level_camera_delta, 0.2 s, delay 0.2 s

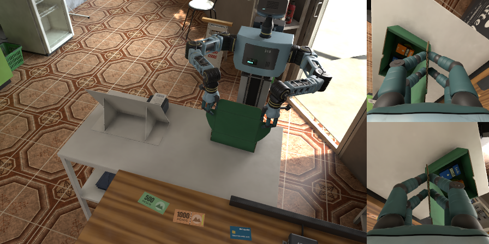R 162 976 1125, 6 100 -3, 79 -3 61, 0, tips 19 -6 130, 19 7 131, -19 8 131, -19 -5 130. L 432 974 1021, -7 100 1, 16 2 -99, 0, tips 19 6 129, 19 -7 129, -19 -7 130, -19 6 129. Base. Camera 2022, 1 68 73, 100 -2 0

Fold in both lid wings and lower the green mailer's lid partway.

R511500506505537486500t500514493i500478487m500477487r500520488 L496500512513462506501t500487494i500519489m500520489r500482490 B500500500
